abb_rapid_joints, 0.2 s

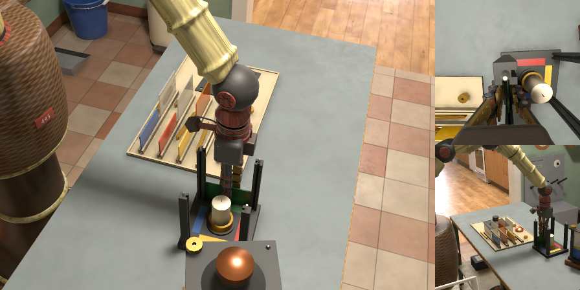R joints -2 43 26 71 0 40 -11, 708 21 71, 0 0 -100, 23 -97 0, 17. Torso joints 325. Base. Camera 977 -569 881, -31 62 -72, 88 47 2
MoveAbsJ [-1.8,42.7,26.1,71.2,-0.3,40.0,-11.4], vmax, fine, tool0;
g_MoveTo 17.0;
Set_torso [324.9];
Set_base [0.0,0.0,0.0];

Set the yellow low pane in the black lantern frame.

MoveAbsJ [-1.7,41.9,26.0,71.6,-0.3,40.5,-11.4], vmax, fine, tool0;
Set_base [0.2,0.0,0.0];
